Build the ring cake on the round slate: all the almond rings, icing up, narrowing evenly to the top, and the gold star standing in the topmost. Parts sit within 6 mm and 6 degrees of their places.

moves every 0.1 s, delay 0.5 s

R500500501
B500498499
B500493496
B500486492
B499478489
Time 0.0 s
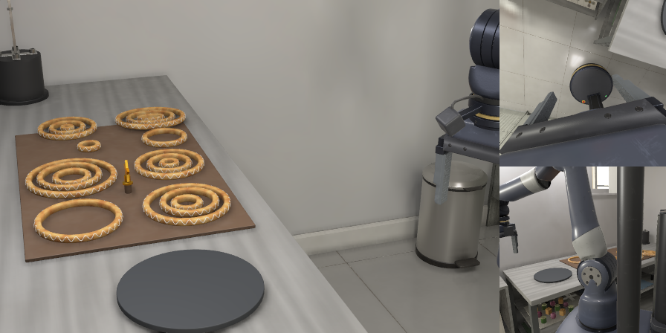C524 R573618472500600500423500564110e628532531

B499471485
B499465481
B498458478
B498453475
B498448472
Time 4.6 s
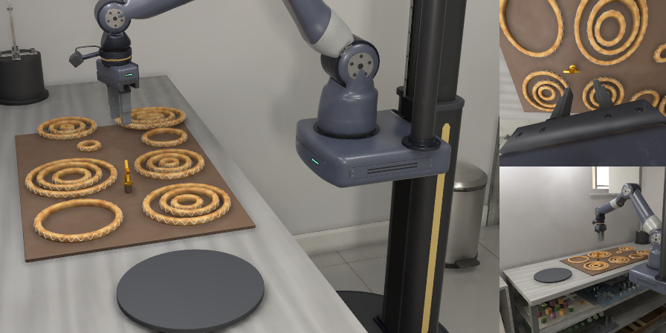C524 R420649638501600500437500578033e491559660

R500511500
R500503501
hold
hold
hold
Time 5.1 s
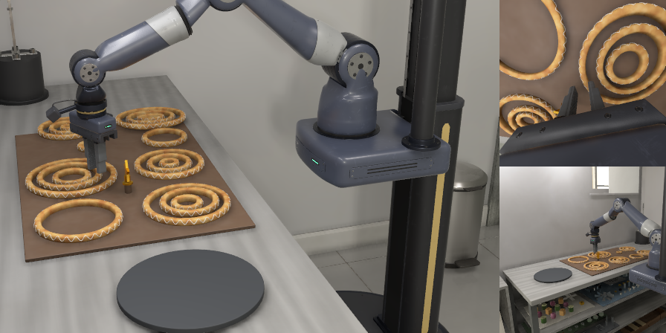C524 R410673634501600500426500568023e481574656

hold
hold
R502498501
hold
R501499501
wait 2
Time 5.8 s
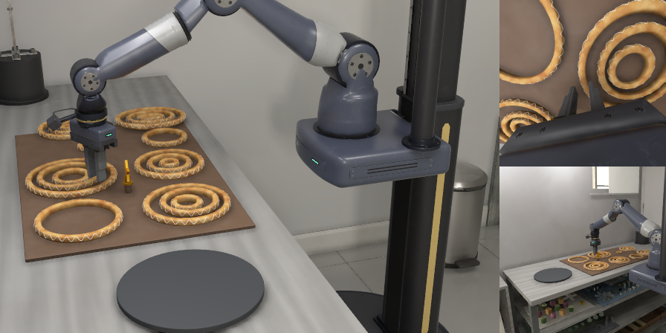C524 R410676634500600500426500568023e480575656

R499505502
R498511502
R499515502500499500500
R500515502
R501511501
R501506501
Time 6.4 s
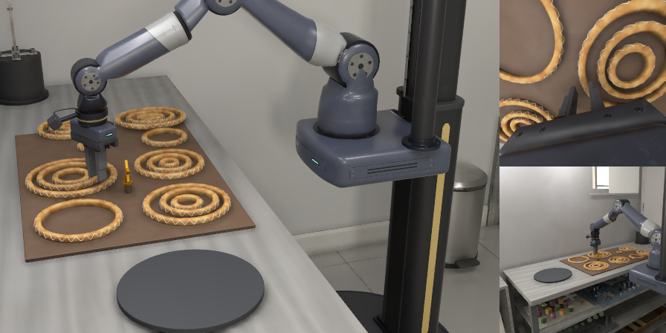C524 R410676634500600500426500568023e480575656

R501502500
hold
hold
R501499501500500500477
hold
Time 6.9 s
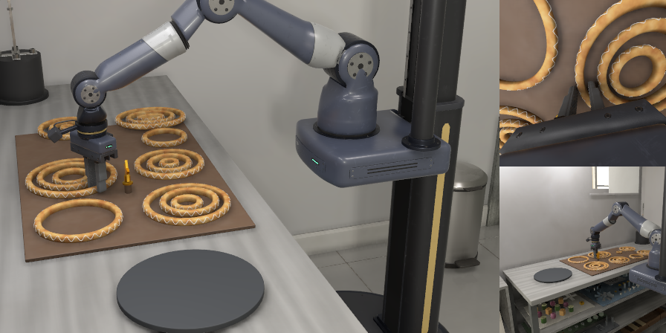C524 R409683634500600500426500567023e478579656

hold
hold
hold
hold
R500489501
R501477500
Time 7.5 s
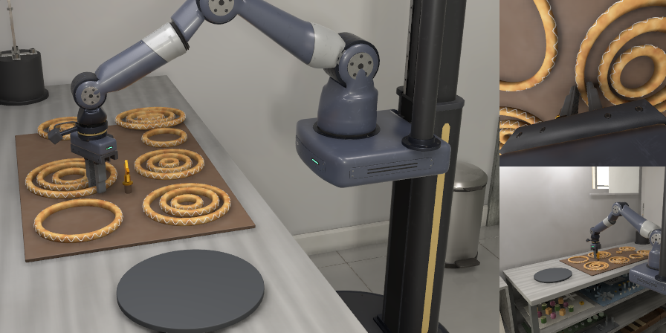C524 R409684634500600500426500567015e478580656

R502460499500498501500
R506449495500495500500
R517453481500493500500
R529466466501492500500
R538482456501490500500
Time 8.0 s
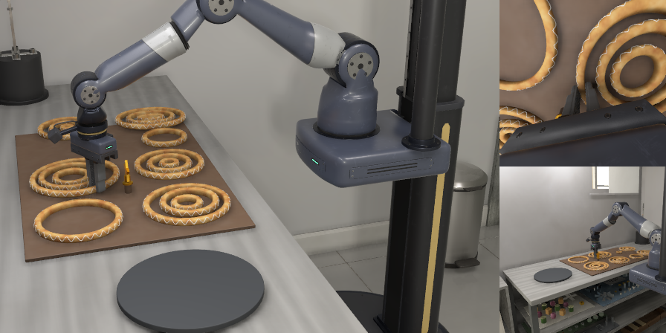C524 R409682634501600500426500567013e478579656

R542494452500490500500
R543499452500490500500
R542499452500489500500
R543499452499488500500
R543499452499488500500
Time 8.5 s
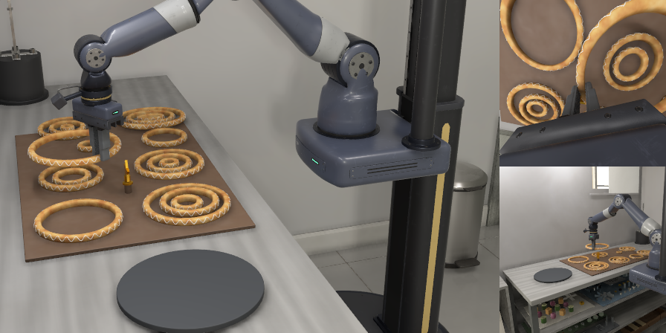C524 R418660623500600500418500558013e490564652

R542501452500488500500
R542504452500488500500
R541506453500488500500
R542508452499488500500
R541509453499489500500
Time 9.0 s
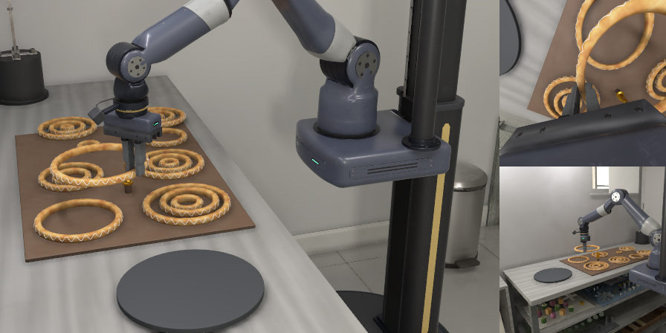C524 R439659599500600500409500541013e500560642

R541509453500489500500
R542510452500490500500
R542510453499491500500
R541511453499492500500
R539514456499493500500
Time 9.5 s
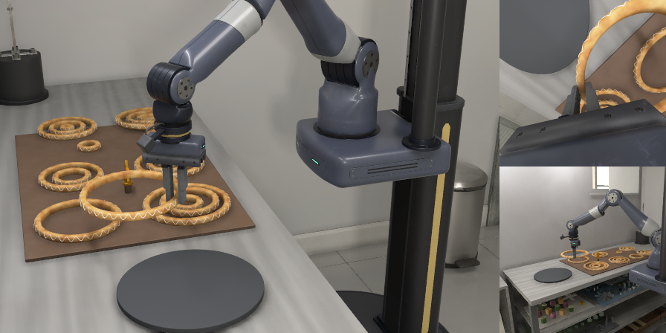C524 R462662572500600500402500519013e510562628

R530519466499495500500
R518521480499497500500
R508516491
R503509498
R501503501500500501500
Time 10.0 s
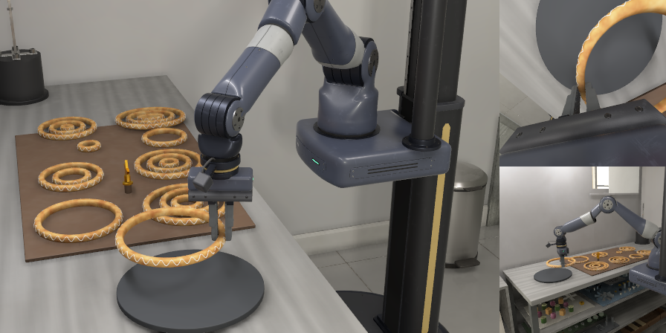C524 R485668545500600501400500501013e520572612

hold
hold
hold
hold
R499498501
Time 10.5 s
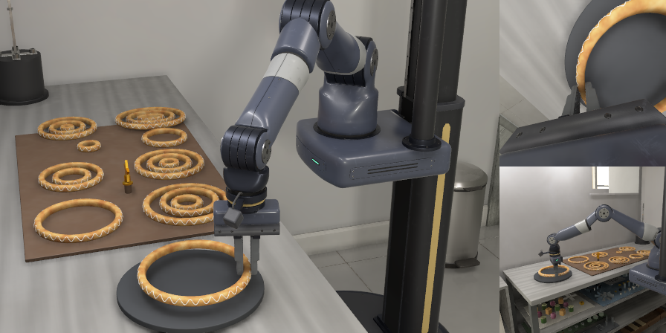C524 R494678534501600500400501496013e524582605

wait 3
R499504498
R497508495
R498509497
R500507500500500500510
hold
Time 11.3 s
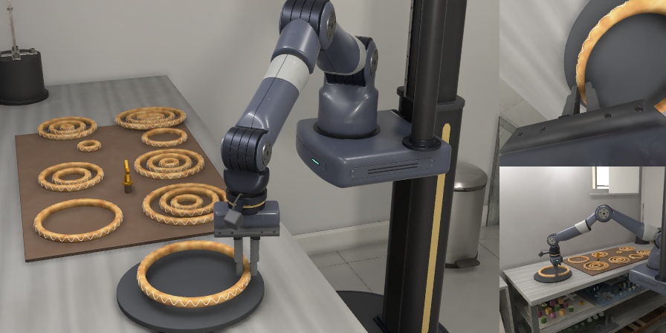C524 R494678534500600500400500495013e524582605

R500500501
hold
hold
hold
R501489501
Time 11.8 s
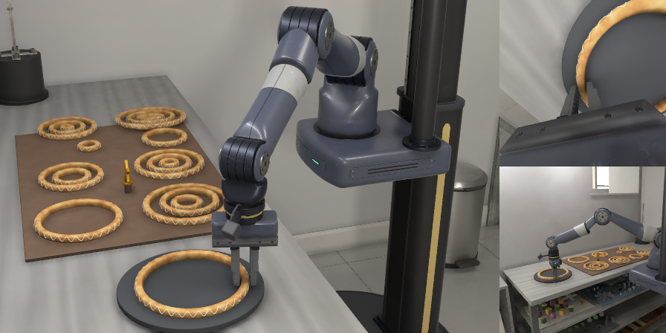C524 R493682533500600500400500495022e523586603

R500478504
R496474522499499500500
R492477543
R489484557499499500500
R488493563500498500500
R487497566
R487498567500498500500
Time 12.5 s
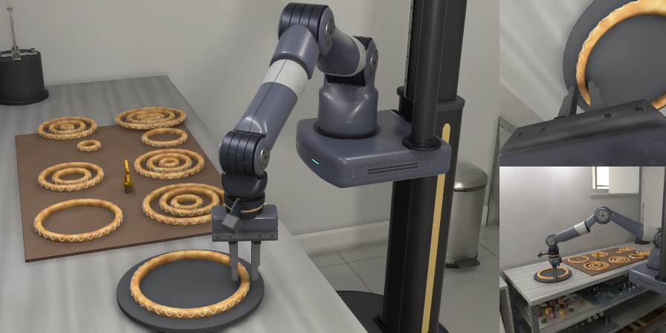C524 R493678533500600500400500495023e523584604

R487498566500498500500
R487498565500498500500
R487499565500498500500
R487499566500498500500
R488498565500498500500
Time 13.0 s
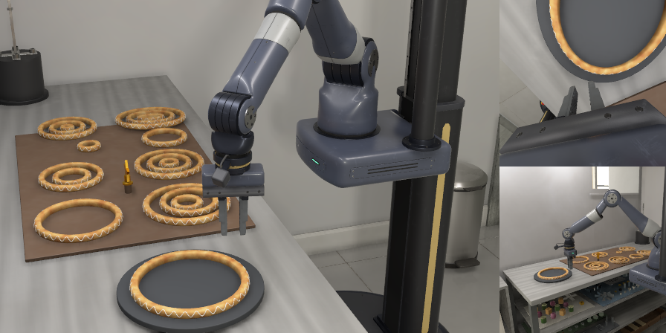C524 R487671562500600499400500493023e521561622

R488498564500497500500
R487499565
R486499566500498500500
R486499566500497500500
R487499565501497501500
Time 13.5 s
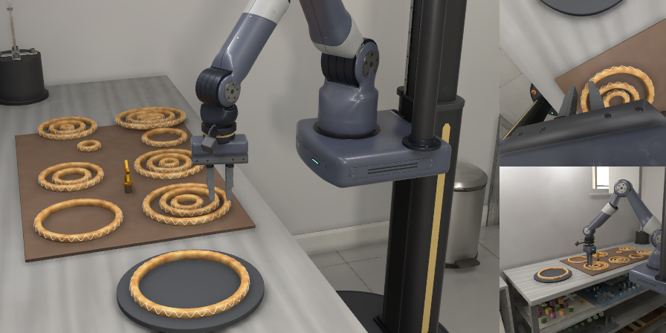C524 R479671599500600497401500489023e518548641

R487499564501497500500
R486498564500498500500
R486499566500498500500
R487499566500497500500
R486499565
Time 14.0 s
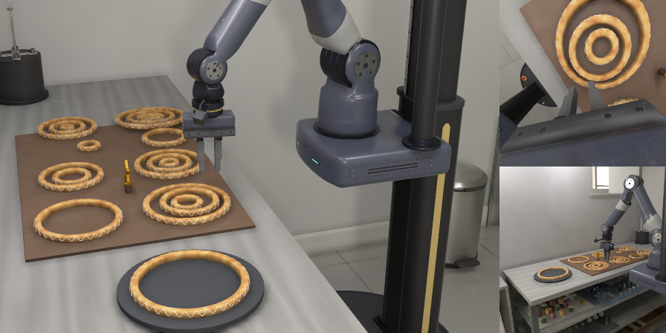C524 R472670634501600496401500484023e515542659

R486499565501498500500
R486499566501497500500
R486499565500497500500
R485499567500498500500
R485499566501498500500
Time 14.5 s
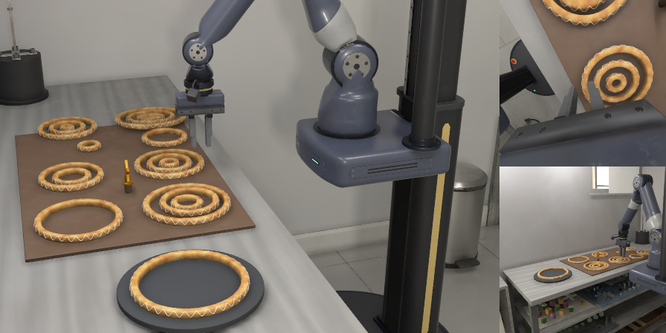C524 R465669673501600495402500479023e511541680

R486499565501498500500
R486499564500498500500
R485499566500498500500
R486499565
R486501566501499500500
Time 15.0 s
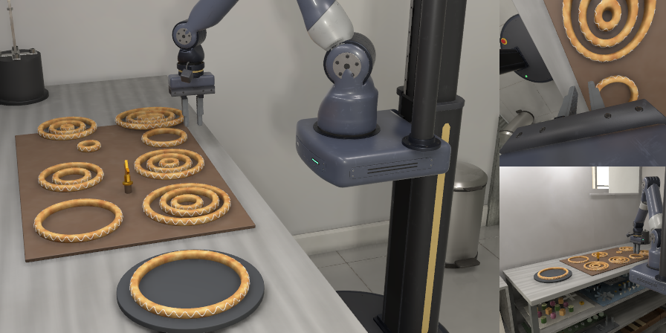C524 R458669705501600494403500475023e508544694

R487504563501498500500
R490511548
R494517532
R497515516
R499509504
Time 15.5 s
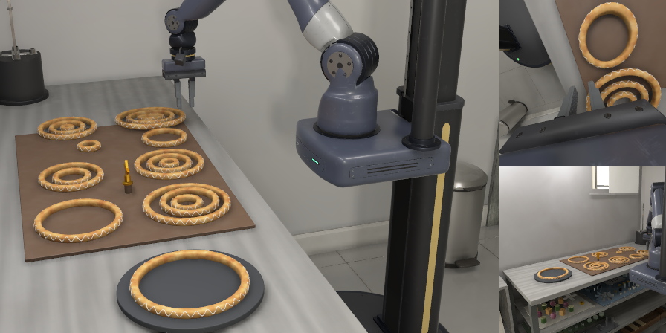C524 R450669745502600493404500471023e502555716

R500504499
R500501499500500500500
hold
hold
hold
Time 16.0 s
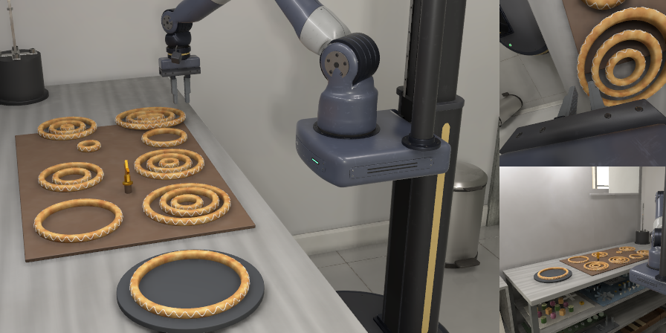C524 R446675764502600493405500469023e498565725

hold
hold
R501500498
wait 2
R501499499
hold
R501500500
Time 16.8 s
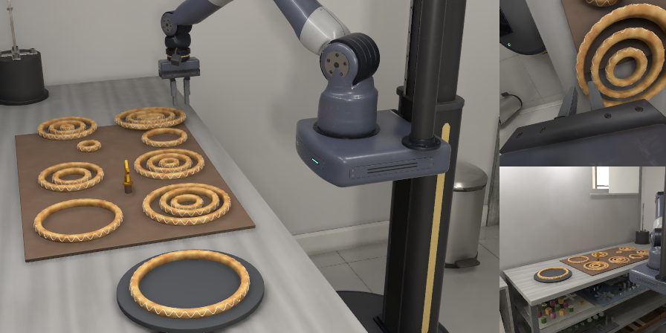C524 R446676764502600494405500469023e498565726

R502505499
R502511499
R502515498499500500500
R502515498
R501511499
R501506499
hold
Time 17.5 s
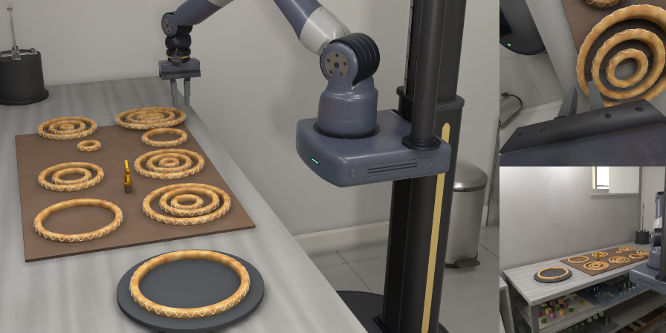C524 R447677763502600494405500470023e498566726

hold
R500499500500500500477
hold
R501500499
R501500499
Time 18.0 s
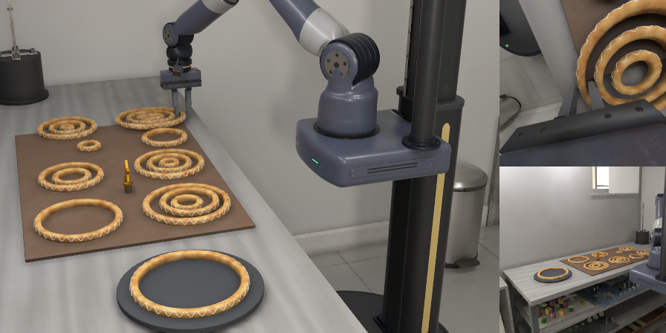C524 R447684763502600493405500470023e496569727

hold
hold
R501490500
R501479497
R504471482
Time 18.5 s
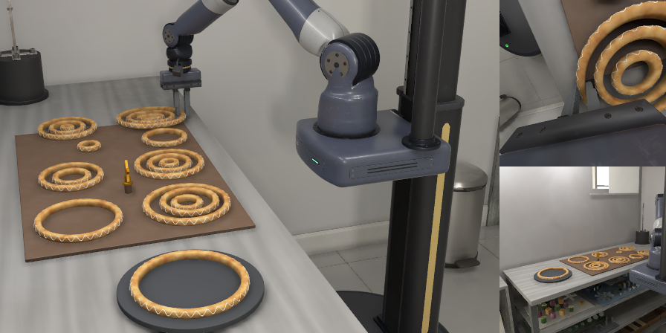C524 R447684763502600493405500469015e496569727

R508470464
R510475449
R512483441
R513488437500500500500
R513489436
R513489436500500501500
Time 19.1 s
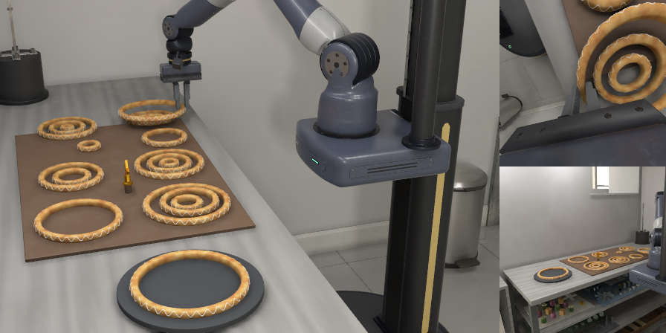C524 R448675757502600493405500470015e500560721

R513489437
R513489438500500500500
R512489438
R512489437
R513489437500500501500
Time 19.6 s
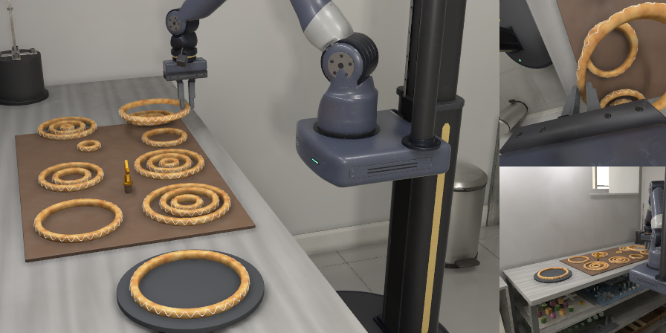C524 R455667724502600494405500470015e508545701

R512491438
R512493436
R512495436
R512497437500500500500
R512498436
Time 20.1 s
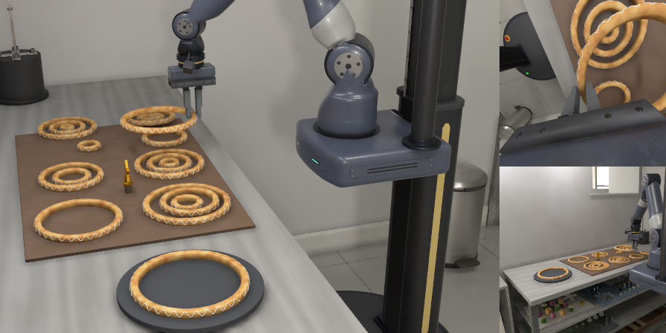C524 R461661693502600495405500470015e515539687

R512499436
R512500436
R512500436500500501500
R512500436
R512501436
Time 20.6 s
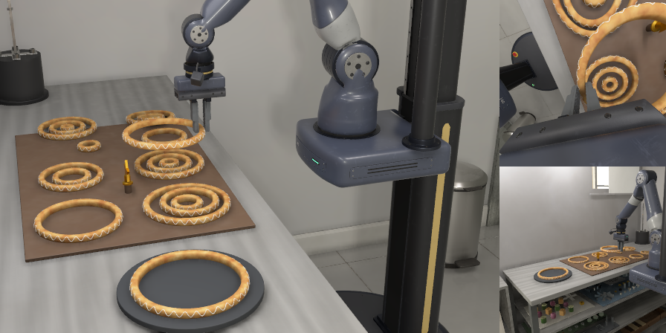C524 R468658658501600497405500470015e522536673

R512504436
R511505437500500500500
R511506435
R511506436
R512507436
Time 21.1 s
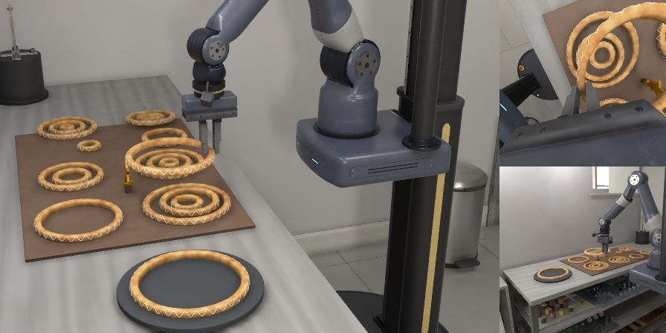C524 R475658623500600499405500470015e523539658

R512507437
R512506436500500500500
R512506436
R512508437
R511511442499500501500
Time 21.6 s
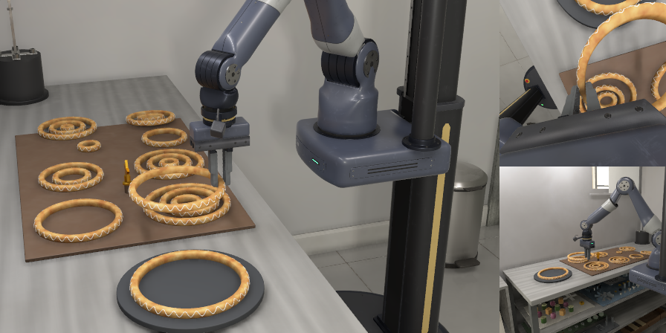C524 R481661588500600500405500470015e522547639

R509517455
R506520471
R502516487
R500509497
hold
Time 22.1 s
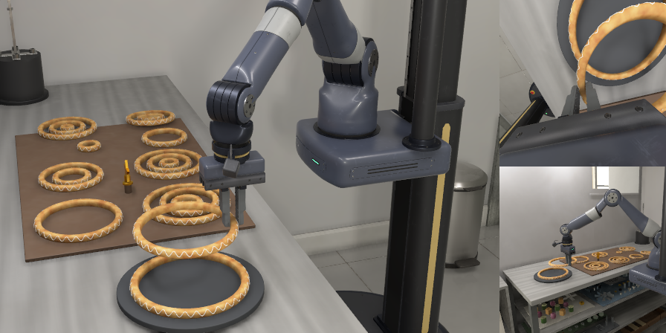C524 R488665553501600500405501470015e522564618

hold
hold
hold
hold
R500499503
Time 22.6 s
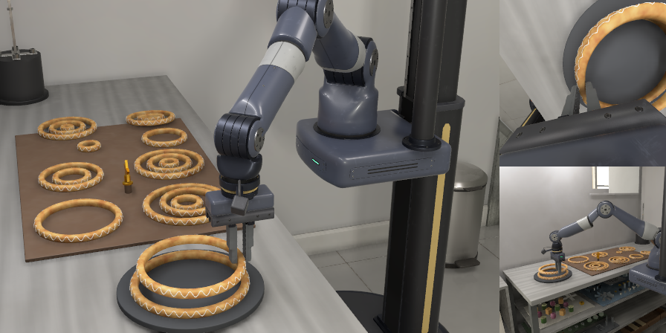C524 R491674539500600500405500470015e523577608

hold
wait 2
R501505499
R502511498
R502510498
R501506500500500500510
